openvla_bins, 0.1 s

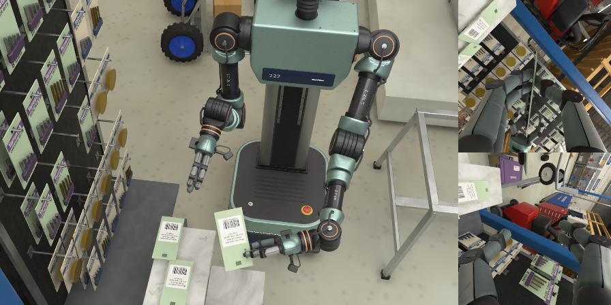R -104 93 1480, -30 92 -25, 18 -21 -96, 75, tips 0 -47 146, 12 46 147, -12 46 147. L 55 287 1485, -98 20 -4, 5 4 -100, 0, tips 0 5 145, 12 -7 146, -12 -9 146. Camera 1741, 2 -65 -76

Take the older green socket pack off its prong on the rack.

120 124 121 136 127 140 154 128 128 128 128 128 128 128 128 128 128 128 128 142 125 129 0 128 128 128 128 128 128 128 128 128
